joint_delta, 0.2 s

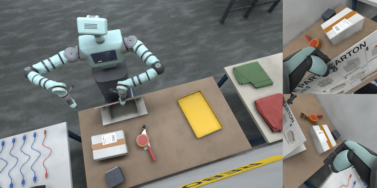R joints 66 85 -47 122 113 -88 58, 423 -261 372, -16 -7 -98, 91 37 -18, 0, tips 8 37 100, 16 35 103, 2 41 105. L joints 85 50 -81 116 96 -85 125, 409 50 257, -34 -25 -91, -92 -11 38, 0, tips 13 -32 104, 18 -41 105, 4 -42 105. Torso joints 328. Base. Camera 952 133 1480, -43 7 -90, 21 98 -2

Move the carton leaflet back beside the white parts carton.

R500501500501500500500500t502494502i505506503m501501501 L488481505417553511418500t505468481i497523486m500513492 B500500500
